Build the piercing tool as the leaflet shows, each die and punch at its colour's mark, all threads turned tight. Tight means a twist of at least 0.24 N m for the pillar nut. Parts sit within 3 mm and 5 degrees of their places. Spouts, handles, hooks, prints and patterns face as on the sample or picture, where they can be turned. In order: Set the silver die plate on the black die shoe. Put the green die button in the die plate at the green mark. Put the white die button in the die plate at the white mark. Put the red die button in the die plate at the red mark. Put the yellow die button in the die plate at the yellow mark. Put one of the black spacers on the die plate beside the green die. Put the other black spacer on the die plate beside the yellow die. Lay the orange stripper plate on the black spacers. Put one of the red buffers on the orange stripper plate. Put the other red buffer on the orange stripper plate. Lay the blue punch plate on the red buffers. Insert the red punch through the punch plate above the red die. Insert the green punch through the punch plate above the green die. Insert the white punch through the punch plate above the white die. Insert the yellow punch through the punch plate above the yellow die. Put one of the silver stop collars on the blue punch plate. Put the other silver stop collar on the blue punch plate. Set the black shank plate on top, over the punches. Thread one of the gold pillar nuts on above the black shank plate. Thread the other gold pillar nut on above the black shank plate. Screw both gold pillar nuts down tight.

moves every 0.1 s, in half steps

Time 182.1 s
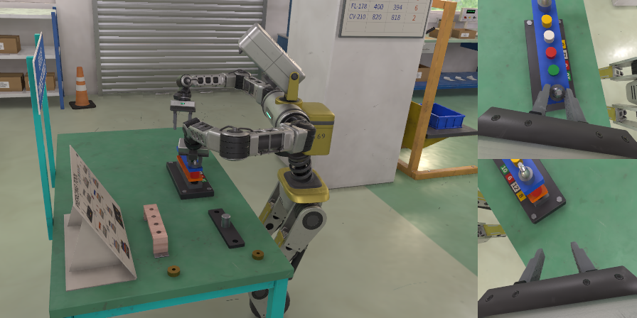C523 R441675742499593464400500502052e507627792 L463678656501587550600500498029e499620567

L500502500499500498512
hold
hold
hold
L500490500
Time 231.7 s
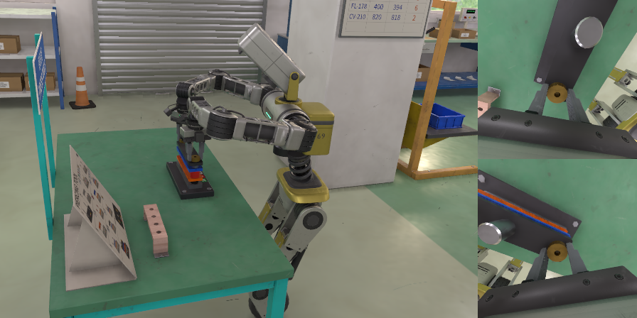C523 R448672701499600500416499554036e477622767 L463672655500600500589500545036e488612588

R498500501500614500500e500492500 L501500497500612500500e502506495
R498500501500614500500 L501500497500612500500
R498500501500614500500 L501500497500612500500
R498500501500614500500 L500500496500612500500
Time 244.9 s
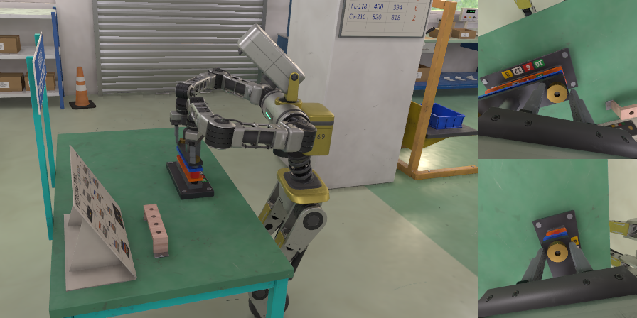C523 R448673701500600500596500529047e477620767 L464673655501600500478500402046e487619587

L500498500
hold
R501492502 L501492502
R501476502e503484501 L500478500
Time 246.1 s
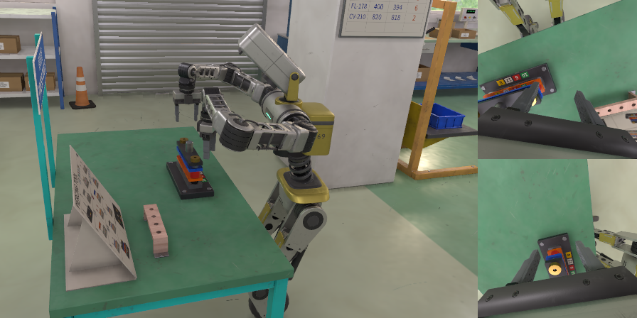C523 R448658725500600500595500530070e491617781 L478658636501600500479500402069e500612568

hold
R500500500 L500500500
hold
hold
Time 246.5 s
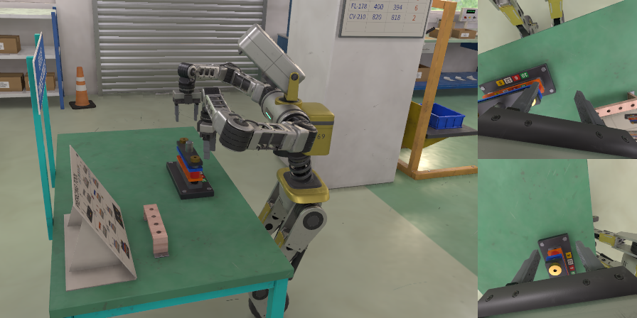C523 R448658725500600500595500530070e491617781 L478658636501600500479500402069e500612568

hold
hold
hold
hold
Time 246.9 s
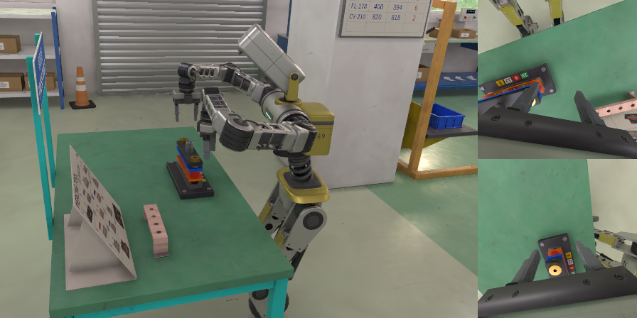C523 R448658725500600500595500530070e491617781 L478658636501600500479500402069e500612568

done
